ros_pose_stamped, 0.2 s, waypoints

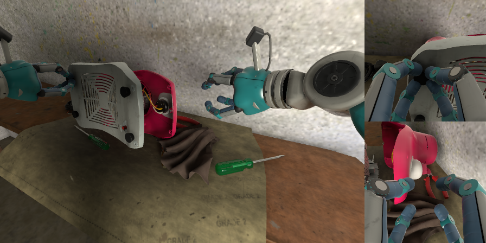R 517 136 175, 39 85 -34, 55 -52 -66, 40, tips 0 -27 123, 27 0 123, 0 26 123, -27 0 123. L 425 488 184, 97 -6 -22, 13 -63 76, 13, tips 0 9 121, 14 0 122, 0 -17 122, -10 0 122. Head 26 31. Camera 157 40 326, 77 37 -52, 44 -90 0
right_pose: {position: {x: 0.5171, y: 0.1363, z: 0.1754}, orientation: {x: -0.805, y: -0.149, z: -0.332, w: 0.469}}
right_gripper: {position: 0.0396}
right_thumb: {thumb_x: 0.0000, thumb_y: -0.0266, thumb_z: 0.1231}
right_index: {index_x: 0.0265, index_y: 0.0000, index_z: 0.1231}
right_middle: {middle_x: 0.0000, middle_y: 0.0263, middle_z: 0.1234}
right_ring: {ring_x: -0.0268, ring_y: 0.0000, ring_z: 0.1230}
left_pose: {position: {x: 0.4253, y: 0.4884, z: 0.1837}, orientation: {x: 0.713, y: 0.316, z: 0.555, w: 0.289}}
left_gripper: {position: 0.0126}
left_thumb: {thumb_x: 0.0000, thumb_y: 0.0088, thumb_z: 0.1208}
left_index: {index_x: 0.0145, index_y: 0.0000, index_z: 0.1219}
left_middle: {middle_x: 0.0000, middle_y: -0.0172, middle_z: 0.1225}
left_ring: {ring_x: -0.0104, ring_y: 0.0000, ring_z: 0.1217}
head: {pan: 0.454, tilt: 0.550}

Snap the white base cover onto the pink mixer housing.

right_pose: {position: {x: 0.5170, y: 0.1361, z: 0.1754}, orientation: {x: -0.805, y: -0.149, z: -0.332, w: 0.470}}
right_gripper: {position: 0.0394}
right_thumb: {thumb_x: 0.0000, thumb_y: -0.0265, thumb_z: 0.1231}
right_index: {index_x: 0.0264, index_y: 0.0000, index_z: 0.1223}
right_middle: {middle_x: 0.0000, middle_y: 0.0267, middle_z: 0.1232}
right_ring: {ring_x: -0.0275, ring_y: 0.0000, ring_z: 0.1226}
left_pose: {position: {x: 0.4312, y: 0.4849, z: 0.1783}, orientation: {x: 0.707, y: 0.334, z: 0.555, w: 0.283}}
left_gripper: {position: 0.0000}
left_thumb: {thumb_x: 0.0000, thumb_y: -0.0163, thumb_z: 0.1003}
left_index: {index_x: -0.0255, index_y: -0.0030, index_z: 0.0859}
left_middle: {middle_x: 0.0000, middle_y: 0.0248, middle_z: 0.0835}
left_ring: {ring_x: 0.0286, ring_y: -0.0030, ring_z: 0.0827}
